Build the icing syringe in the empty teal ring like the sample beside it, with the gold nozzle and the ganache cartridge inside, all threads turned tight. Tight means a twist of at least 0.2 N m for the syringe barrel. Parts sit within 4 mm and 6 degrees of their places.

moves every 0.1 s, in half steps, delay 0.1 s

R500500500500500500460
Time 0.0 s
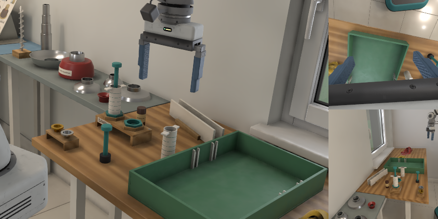C521 R506571473501600500413500550110e426471449

R495502506500500500460
R486504518500500500460
R470514539500498500500
R453526560500494500460
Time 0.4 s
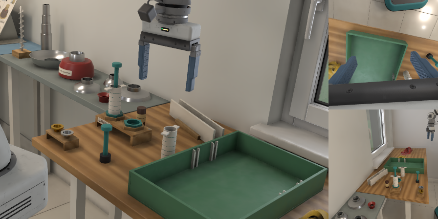C521 R503573477501600500413500549091e425470450

R439536578500488500465
R432542589500484500500
R429548594501482502500
R427550595501478502500
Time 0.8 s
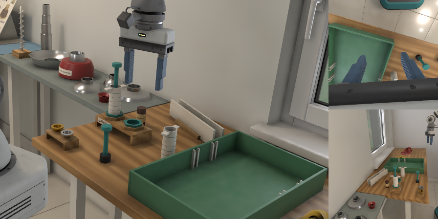C521 R491580492501600500409501542060e424470452

R427550595501476502500
R426552593500476500500
R427552595500476500500
R427554595501476502500
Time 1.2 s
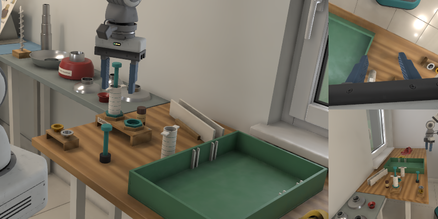C521 R476590511501600499404501526056e427471459

R427554595503476500500
R429554594503478500500
R429554594501476502500
R430556595501476502500
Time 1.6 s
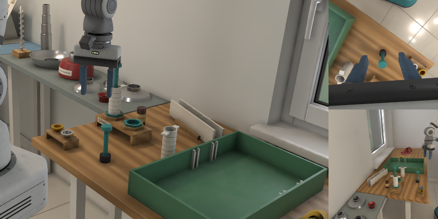C521 R461601531501600500401501510056e430475473

R429558594501476502500
R429560594501476502500
R430560593501476502500
R430562593501476502500
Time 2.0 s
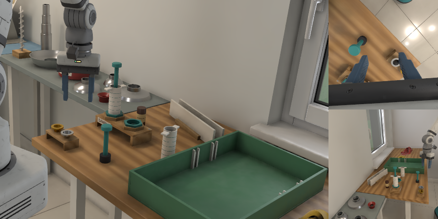C521 R446613550500600499400500493056e429482491

R432564591501478502500
R433566590503480500500
R438568584503484500500
R444568571500490500500
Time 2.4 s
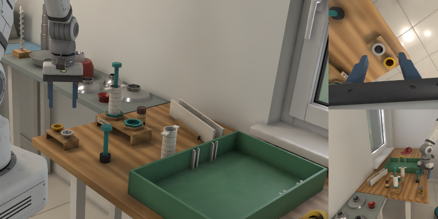C521 R431628570500600500403500477056e423497514

R461560551500494500500
R481548525
R496528508
R500512500
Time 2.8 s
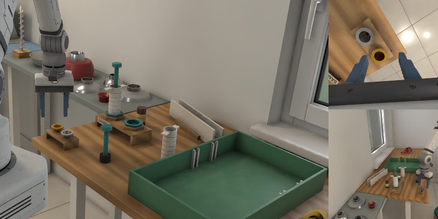C521 R426638577500600500403500475056e420506522

hold
hold
hold
hold
R502508503
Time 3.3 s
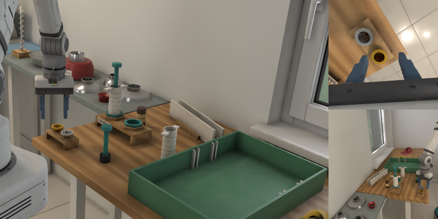C521 R426639577500600500403500475056e420506522

R505518509
R508534519
R508542524
R508536517
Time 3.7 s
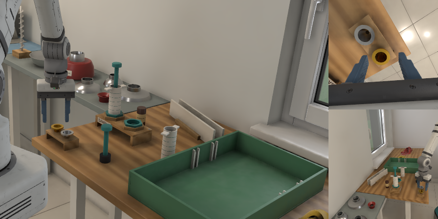C521 R427644580500600500403500475056e421509525

R503524508
R500512500
hold
hold
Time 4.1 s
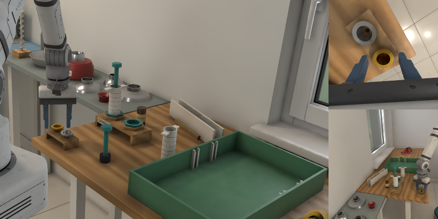C521 R427648581500600500403500475056e422514528

hold
R500498500500500500477
hold
hold
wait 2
